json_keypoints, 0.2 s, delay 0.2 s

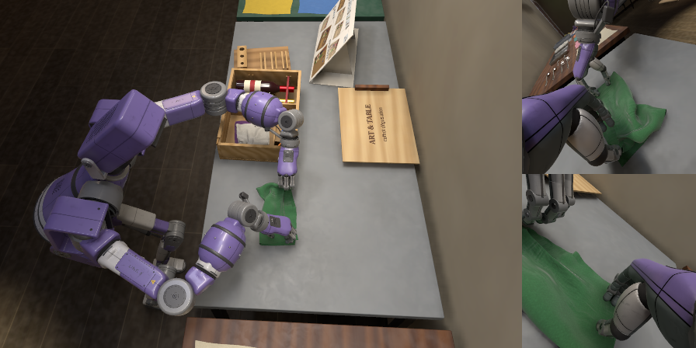R 615 -60 16, 2 0 -100, 99 16 2, 30, tips 15 24 124, 21 69 126, 4 69 125, -12 70 122. L 618 130 59, 0 -3 -100, 1 100 -3, 30, tips 15 -25 124, 21 -69 125, 4 -69 125, -13 -70 122. Base. Camera 656 -617 1202, -9 56 -83, 99 9 -4
{"right": {"points": [613.5, -59.7, 135.8, 590.6, -63.7, 15.4, 640.1, -55.6, 16.2], "thumb": [14.7, 23.9, 124.0], "index": [21.3, 69.0, 125.7], "middle": [4.4, 69.0, 125.2], "ring": [-12.4, 69.9, 121.8]}, "left": {"points": [618.6, 134.2, 178.5, 618.6, 155.0, 57.7, 618.2, 105.2, 59.4], "thumb": [14.6, -24.6, 124.0], "index": [21.0, -69.4, 124.9], "middle": [3.7, -69.4, 125.0], "ring": [-12.7, -69.8, 121.8]}, "base": [0.0, 0.0, 0.000]}

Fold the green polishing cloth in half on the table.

{"right": {"points": [613.4, -59.5, 134.3, 590.1, -63.7, 13.9, 640.2, -55.5, 14.6], "thumb": [15.2, 24.0, 124.0], "index": [20.3, 70.0, 124.7], "middle": [4.5, 69.2, 125.3], "ring": [-12.4, 70.0, 121.7]}, "left": {"points": [615.6, 134.9, 190.5, 615.4, 155.6, 69.6, 615.1, 105.7, 71.4], "thumb": [14.7, -24.4, 124.0], "index": [21.0, -69.5, 124.9], "middle": [3.7, -68.9, 124.9], "ring": [-12.7, -70.2, 121.7]}}
